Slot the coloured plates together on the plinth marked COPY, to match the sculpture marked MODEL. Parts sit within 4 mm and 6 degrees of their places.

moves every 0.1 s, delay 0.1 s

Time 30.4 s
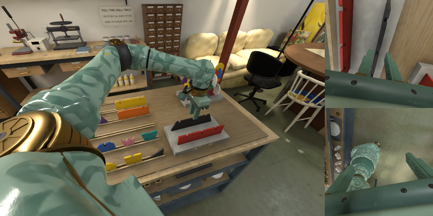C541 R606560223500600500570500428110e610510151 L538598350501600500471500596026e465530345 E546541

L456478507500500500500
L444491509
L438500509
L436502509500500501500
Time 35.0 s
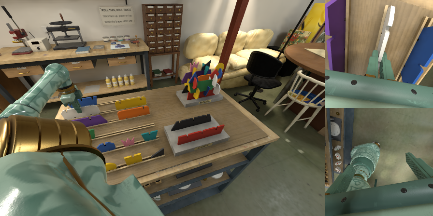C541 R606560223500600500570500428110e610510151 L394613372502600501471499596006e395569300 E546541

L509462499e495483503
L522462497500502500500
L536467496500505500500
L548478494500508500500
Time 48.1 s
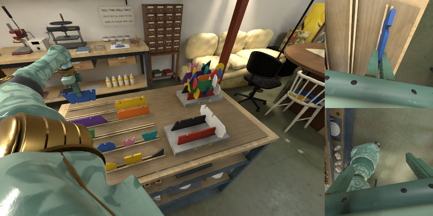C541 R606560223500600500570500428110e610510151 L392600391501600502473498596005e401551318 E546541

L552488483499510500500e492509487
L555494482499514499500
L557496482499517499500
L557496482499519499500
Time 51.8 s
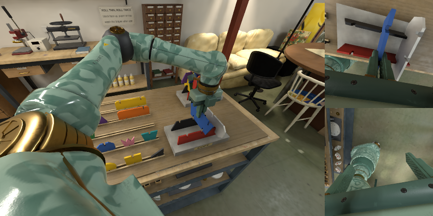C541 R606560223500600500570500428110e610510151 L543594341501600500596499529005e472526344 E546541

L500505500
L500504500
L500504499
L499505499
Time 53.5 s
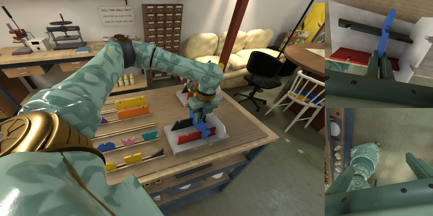C541 R606560223500600500570500428110e610510151 L543602341501600500596499530005e472530345 E546541

L499501500500500500520
L499500500
hold
hold
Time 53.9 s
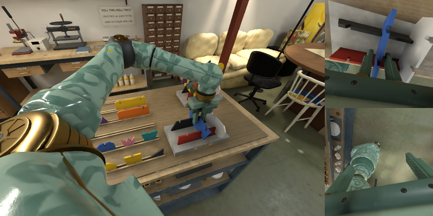C541 R606560223500600500570500428110e610510151 L542602341501600500596499529025e472530345 E546541

L500499499
hold
L500499500
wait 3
L500491499
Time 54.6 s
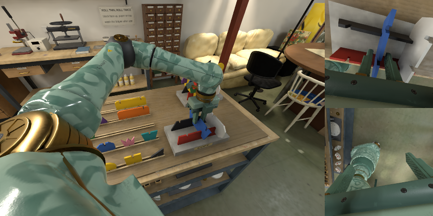C541 R606560223500600500570500428110e610510151 L543602341501600500596499529025e472530345 E546541

L499480500
L498467501
L494458503
L484461509500497500500
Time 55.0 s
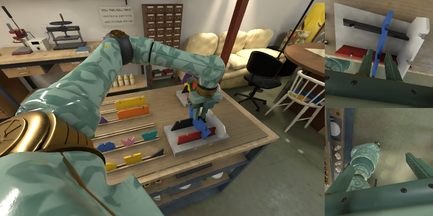C541 R606560223500600500570500428110e610510151 L542594341502600500596499529025e471526344 E546541

L472472516500492500500
L459487525500484500500e461494499
L449501530500476501500e455500498
L445508532500469501500
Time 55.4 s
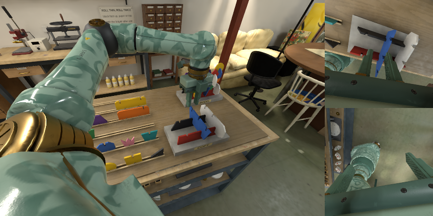C541 R606560223500600500570500428110e610510151 L531582348502600500591498541025e458521344 E546541

L444510533500466500500
L443511533500465500500
L443511533500465501500
L444511533500464501500
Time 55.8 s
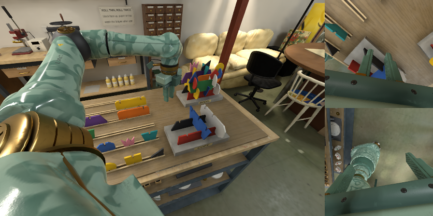C541 R606560223500600500570500428110e610510151 L507586362502600500561498579025e438526341 E546541

L444511533500464501500
L443511533500464501500
L443511533500465501500
L443511533501468501500
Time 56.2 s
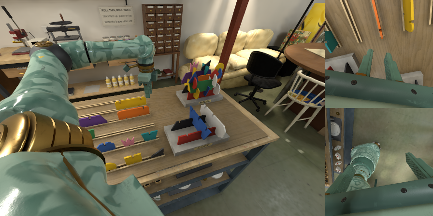C541 R606560223500600500570500428110e610510151 L481592378502600500506500600025e420535335 E546541

L446512531501474501500
L456518525501483501500
L468523518501491500500
L482523511
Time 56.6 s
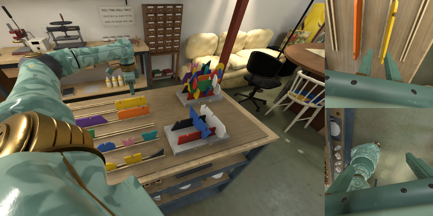C541 R606560223500600500570500428110e610510151 L462597389502600500474500597025e416539332 E546541

L493518504500499501500
L499510501
hold
hold
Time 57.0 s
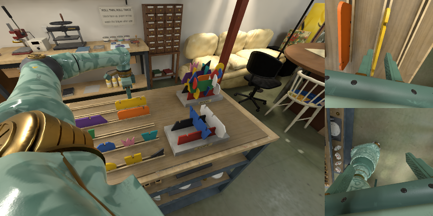C541 R606560223500600500570500428110e610510151 L457605392501600500471500596025e417540333 E546541

hold
L500505499
L501512499500500499496
L501518499
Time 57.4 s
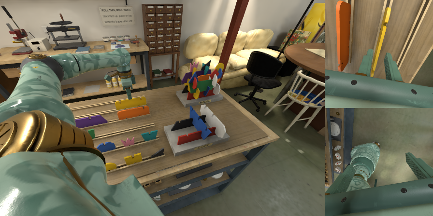C541 R606560223500600500570500428110e610510151 L458608391501600501471500596024e417540333 E546541

L500521499500500500495
L500519499
L500513500
L500506500
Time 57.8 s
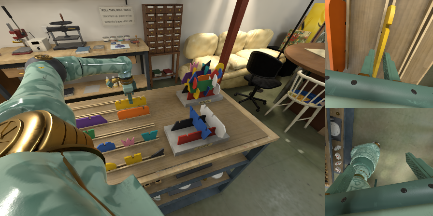C541 R606560223500600500570500428110e610510151 L458615391501600500471500596019e418540333 E546541

hold
hold
L500499500500500499480
hold
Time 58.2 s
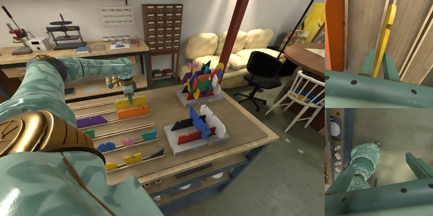C541 R606560223500600500570500428110e610510151 L458616391502600500471500596005e418541334 E546541

hold
L499500499
hold
hold
L500500500
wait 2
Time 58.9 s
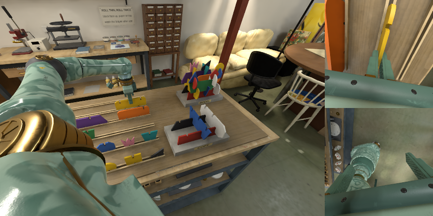C541 R606560223500600500570500428110e610510151 L458616391502600500471500596005e418541334 E546541

L500492500501500500500
L500482499
L502471497
L506462495500501500500
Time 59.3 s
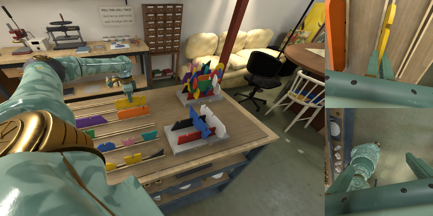C541 R606560223500600500570500428110e610510151 L458611391502600501471499596005e416540332 E546541

L516461487499506500500
L527464479499513500500
L536474471500522501500
L543483465500530501500
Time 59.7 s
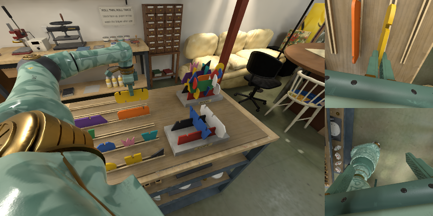C541 R606560223500600500570500428110e610510151 L466595384502600501484499599005e416539332 E546541

L545490464499533501500
L546492463499535500500
L547492463499536500500
L547492462499536500500
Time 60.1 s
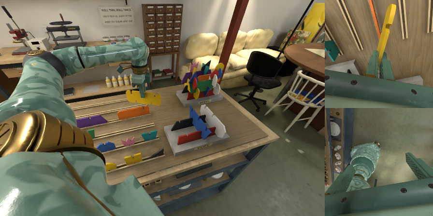C541 R606560223500600500570500428110e610510151 L485591369501600501533499594005e422536336 E546541

L546492462499536500500e528486512
L546492463500536499500
L546492463500535499500
L545492462499534500500
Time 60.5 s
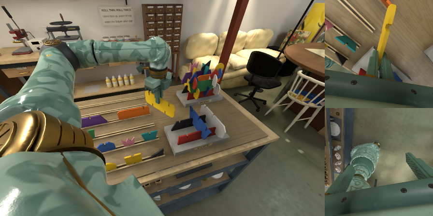C541 R606560223500600500570500428110e610510151 L504587353501600501576498565005e435530341 E546541

L545493463499529500500
L541496467500521499500
L530506475500512499500
L520515482499505499500
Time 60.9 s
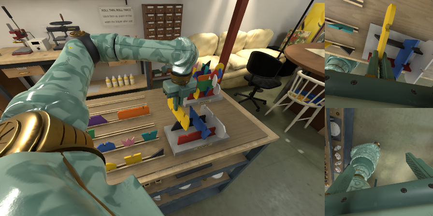C541 R606560223500600500570500428110e610510151 L522585339501600501595499532005e451527345 E546541

L510518491499502500500e514503501
L504515497
L501507499
L499502499
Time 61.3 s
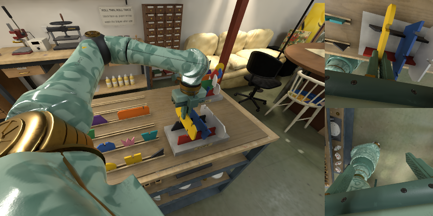C541 R606560223500600500570500428110e610510151 L526592336501600500596499529005e455529345 E546541

hold
hold
L500500500
L500502499
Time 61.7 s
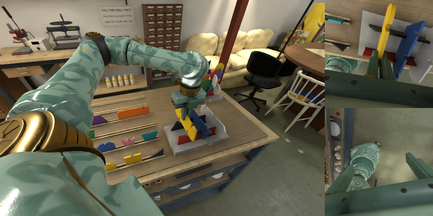C541 R606560223500600500570500428110e610510151 L526592335501600500596499529005e455529345 E546541

L500504498
L500505498
L500505499
L500504499
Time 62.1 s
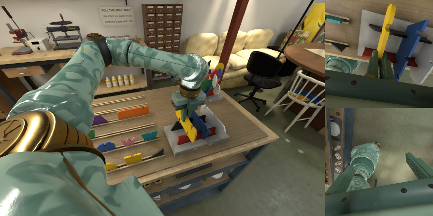C541 R606560223500600500570500428110e610510151 L526594335501600500596499529005e455530345 E546541

L500504500
L500505500
L500505500
L499505499
